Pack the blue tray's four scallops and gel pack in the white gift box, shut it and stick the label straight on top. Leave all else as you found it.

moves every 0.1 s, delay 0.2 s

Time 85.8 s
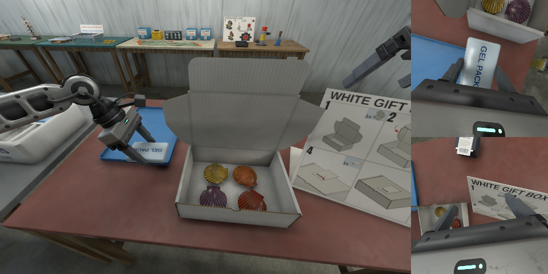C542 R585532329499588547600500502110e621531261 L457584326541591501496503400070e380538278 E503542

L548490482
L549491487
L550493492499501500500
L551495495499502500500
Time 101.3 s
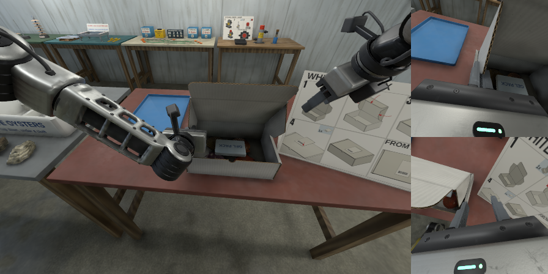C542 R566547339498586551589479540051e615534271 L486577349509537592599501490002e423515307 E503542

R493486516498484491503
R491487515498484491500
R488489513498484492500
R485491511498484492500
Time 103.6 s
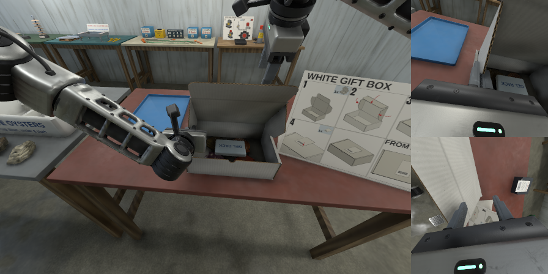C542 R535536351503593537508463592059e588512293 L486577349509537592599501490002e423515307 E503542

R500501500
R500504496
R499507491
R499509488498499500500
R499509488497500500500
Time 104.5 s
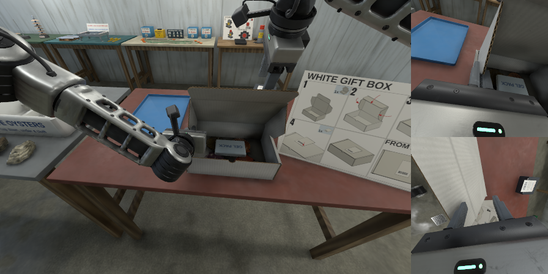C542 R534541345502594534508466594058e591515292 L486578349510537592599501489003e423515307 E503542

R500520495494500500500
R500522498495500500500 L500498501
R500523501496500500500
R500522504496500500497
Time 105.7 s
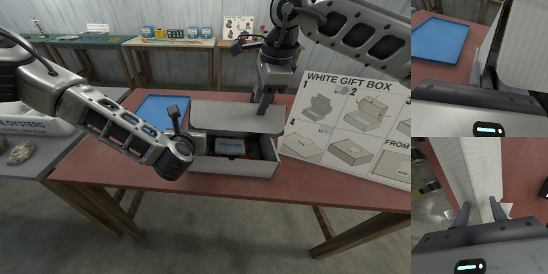C542 R534555343501599516508484598045e590521294 L486578350508537592600502491003e424515307 E503542

R501508504
R501505502
hold
L500502499
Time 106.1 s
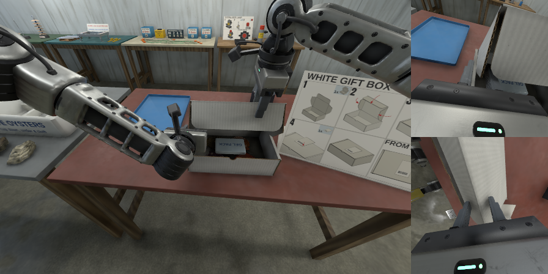C542 R534558345500599513508487599040e589523295 L486577350508538592600502491027e424515307 E503542

L499503489497501500500
L497504477493501501500
L492504469490500502500e493492496
L485503468488500502500e484489493
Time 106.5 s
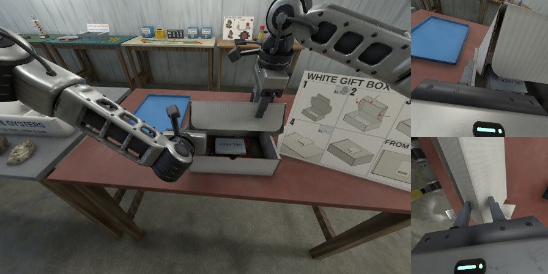C542 R534558344501599513508487599040e589523295 L486578346509540591599501489027e422515307 E503542

L470501479487500502500e465485483
L456498491485500502500
L451497495485500502500e434496461
L455496496486500501500e436511458
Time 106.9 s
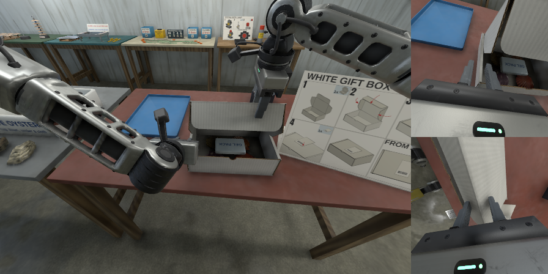C542 R534558345500599513508487599040e589523295 L478579336508553584599502489027e415510303 E503542

L465498497489500501500e451516464
L476498498492500501500e470514474
L487499499
hold
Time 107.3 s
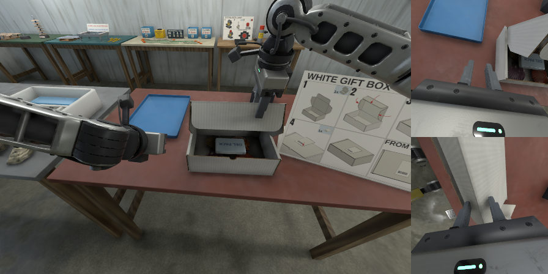C542 R534558345501599513508487599040e589523295 L460577334507569572599502488027e390512287 E503542

hold
hold
hold
L500501501
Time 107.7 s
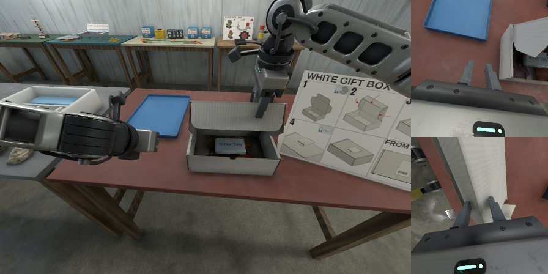C542 R534558344501599513508487599040e589523295 L457577333507572569599502488027e386514283 E503542

L500501502
hold
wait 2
R501506501505500499495
R501508501510500499490
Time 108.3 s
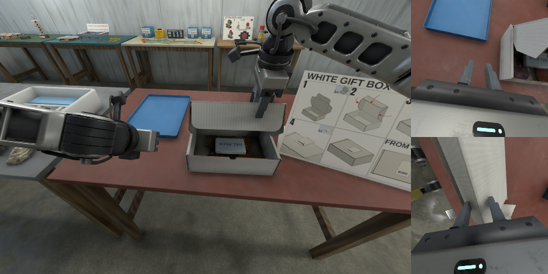C542 R534558344501599513508487599040e589523295 L457577333507572570599502489027e386514283 E503542

R501509501513499499500
R501510500514498499500
R501511498516498499500
R501512497516499499500
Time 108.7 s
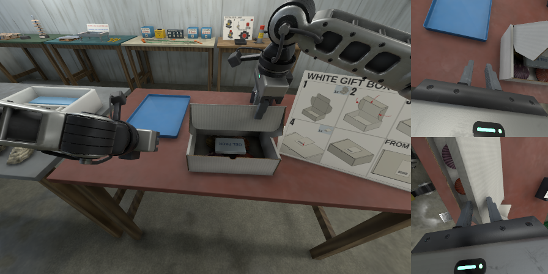C542 R534560344501596527506473596032e594525292 L457577333507572570599502488027e386514283 E503542

R501515494516500499500
R501519491516500499500
R501521490516500499500
R501522490516500499500
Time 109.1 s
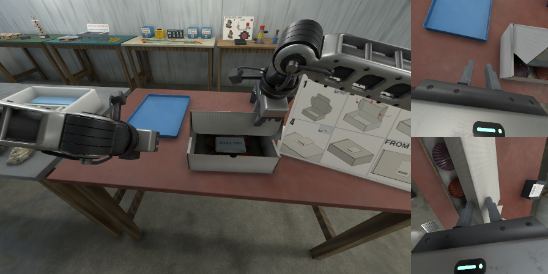C542 R534564342502589546504454589031e598527289 L457577333507572570599502488027e386514283 E503542

R500523491515500499500
R500522492514500499500
R500519494511500499500
R500516494505500500504
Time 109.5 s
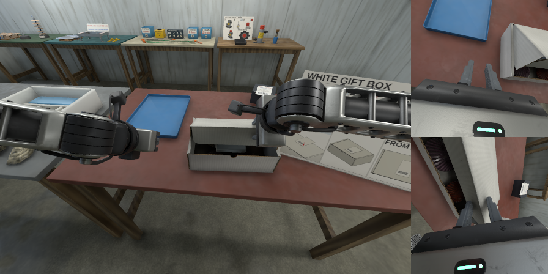C542 R534573337503574567503433574032e603535285 L457577333507572569599502488027e386514283 E503542

R500510495496500500500
R500505496488500500508
R500502495485500501500
R500502493484500501510
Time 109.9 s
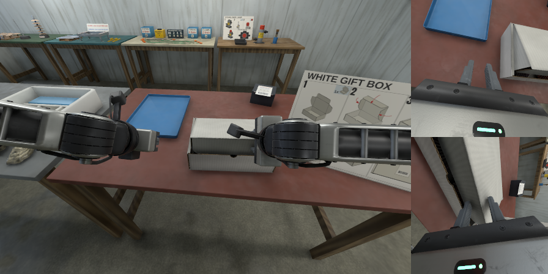C542 R534579335503571571503429570038e603538284 L457577333507572569599502489027e386514283 E503542

R500503491484500501500
R499503491484500501512
R499505490484500500500
R499506490486500500500e496495504
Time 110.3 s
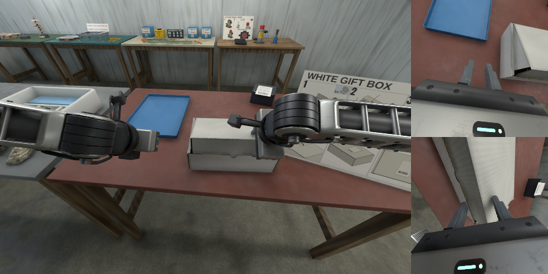C542 R534580331502586551504449586068e602535285 L457577333507572569599502489027e386514283 E503542

R499512491
R500517493
R500518495
R500515497501500500500
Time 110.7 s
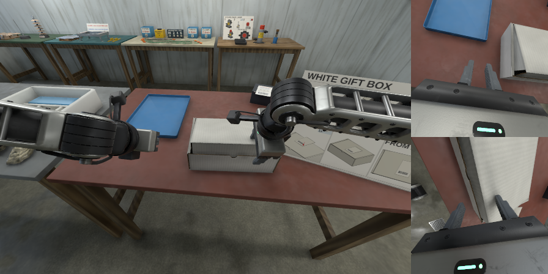C542 R533582328502593537504463593069e601534286 L457577333507572569599502489027e386514283 E503542

R500513498502500500500
R500512499502500500500
R500512499501500500500
R500512499501500500500
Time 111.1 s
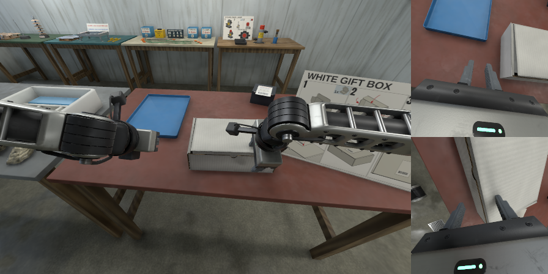C542 R533589327502592539504461592069e602539285 L457577333507572569599502488027e386514283 E503542

hold
L500501501499500500500
hold
R500503500
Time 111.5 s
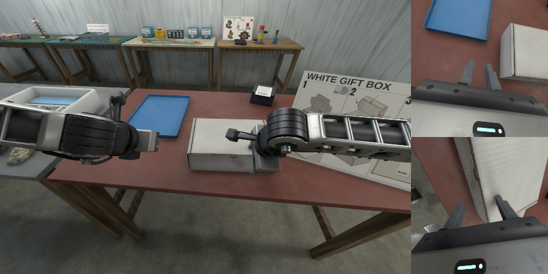C542 R533592327502591542504458591069e602540285 L457577333507572570599502489027e386514284 E503542

hold
hold
R500491499
R500478498
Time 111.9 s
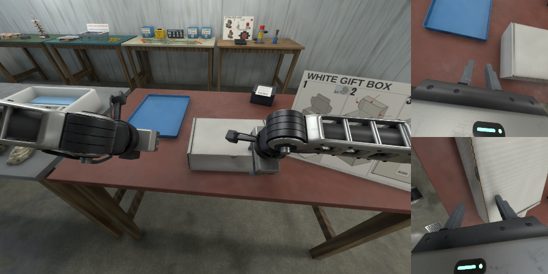C542 R533592327502591542504458591069e602540285 L457577333507572569599502488027e386514283 E503542

R500464498
R500459496
R500464497
R500474498
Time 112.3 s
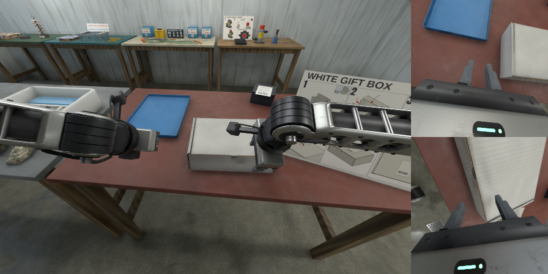C542 R533582325502591541504459591068e602534285 L457577333507572569599502488027e386514283 E503542

R500486499
hold
hold
R500500500
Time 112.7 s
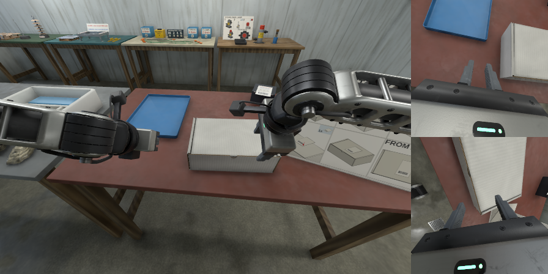C542 R533572325502591541504459591068e602531286 L457577333507572569599502488027e386514283 E503542

B502500500
B510500500
B524500500
B539500500
B550500500
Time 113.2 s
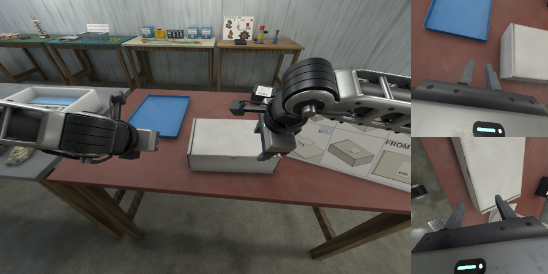C542 R533572325502591541504459591068e602531286 L457577334507572569599502488027e386514284 E503542

L500501501 B552500500
B547500500
B534500499
B517500499
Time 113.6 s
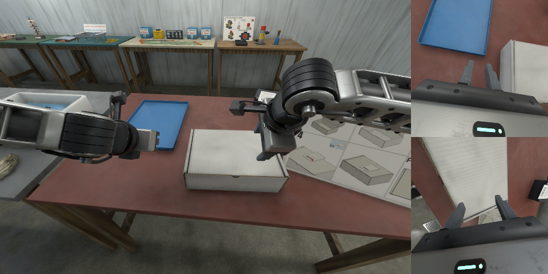C542 R533572324502591540504460591068e602531285 L457577333507572569599502489027e386514283 E503542

hold
hold
hold
hold
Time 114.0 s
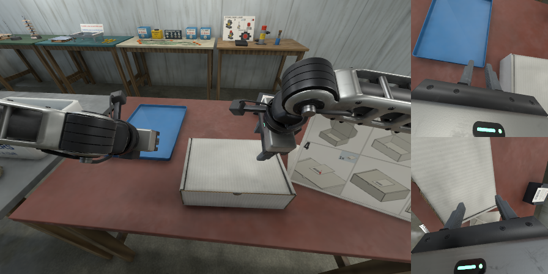C542 R533572324502592540504460591068e602531286 L457577333507572569599502489027e386514283 E503542

hold
R504501511503502499500
R509501524505504497495
R514502536508507496500
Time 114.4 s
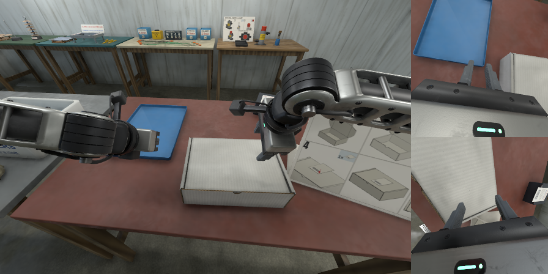C542 R533572325502591540504459591068e602531286 L457577333507572569599502488027e386514283 E503542

R518503544510509495497
R519504548511509494500
R520504550512509494500
R520504550512510494500
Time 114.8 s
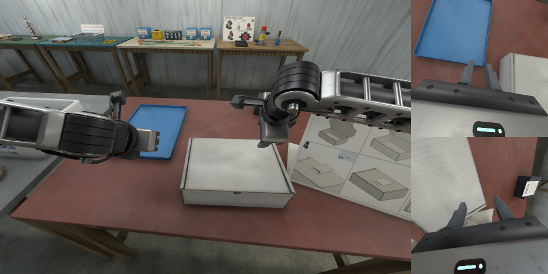C542 R539573339511586549510450586060e601531287 L457577333507572569599502489027e386514283 E503542

R520505549512510494500
R519505548512509494500
R519505548512509494500
R520506548512510494500
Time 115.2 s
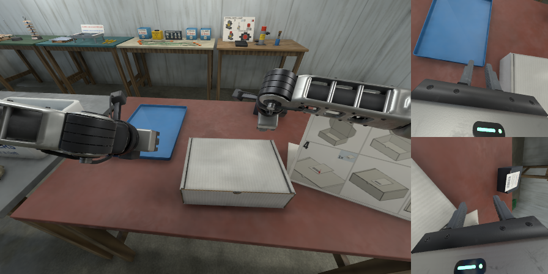C542 R547575360526576560516435574060e596533291 L457577333507572569599502489027e386514283 E503542

R519507548512510494500
R519506547512509494500
R518506544512508495500e471504513
R514505534509506496500e473497512
